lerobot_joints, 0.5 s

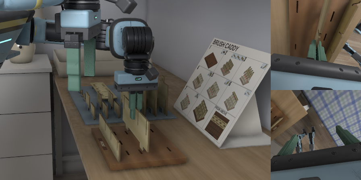R joints 146 54 -89 107 -70 105 -124, 462 -276 1042, 0 1 -100, 1 -100 -1, 110. L joints 115 25 -82 95 85 -96 2, 520 90 859, -1 1 -100, -93 -38 0, 3. Torso joints 339. Base. Camera 637 -994 1200, -10 96 -24, 99 11 2
{"right_j1.pos": 145.6, "right_j2.pos": 54.3, "right_j3.pos": -88.8, "right_j4.pos": 107.5, "right_j5.pos": -69.6, "right_j6.pos": 105.0, "right_j7.pos": -124.5, "right_grip.pos": 100, "left_j1.pos": 115.5, "left_j2.pos": 24.8, "left_j3.pos": -82.4, "left_j4.pos": 95.4, "left_j5.pos": 84.9, "left_j6.pos": -96.4, "left_j7.pos": 2.1, "left_grip.pos": 3, "t1.pos": 339.2, "forward.pos": 0.0, "left.pos": 0.0, "turn_left.pos": 0.0}

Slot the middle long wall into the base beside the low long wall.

{"right_j1.pos": 145.6, "right_j2.pos": 54.3, "right_j3.pos": -88.8, "right_j4.pos": 107.5, "right_j5.pos": -69.6, "right_j6.pos": 105.0, "right_j7.pos": -124.5, "right_grip.pos": 100, "left_j1.pos": 114.5, "left_j2.pos": 25.4, "left_j3.pos": -82.4, "left_j4.pos": 96.9, "left_j5.pos": 84.1, "left_j6.pos": -95.4, "left_j7.pos": 2.8, "left_grip.pos": 0, "t1.pos": 339.1, "forward.pos": -0.2, "left.pos": -0.2, "turn_left.pos": 0.0}
